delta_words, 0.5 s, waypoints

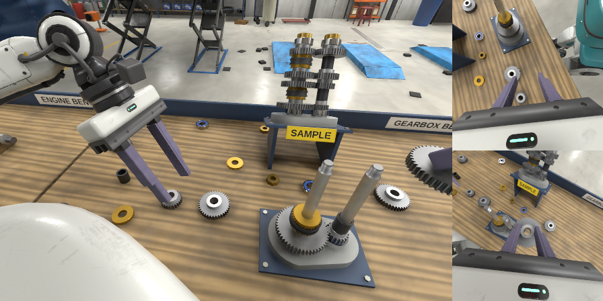R 298 186 209, -15 83 53, 96 0 27, 38. L -99 309 274, 42 89 -18, -39 0 -92, 57. Base. Head 40 40. Camera 455, 0 65 76, 100 0 0

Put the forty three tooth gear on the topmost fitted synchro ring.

R left 148 up 11 away 22 cw 1 close 37 L right 0 B500500500
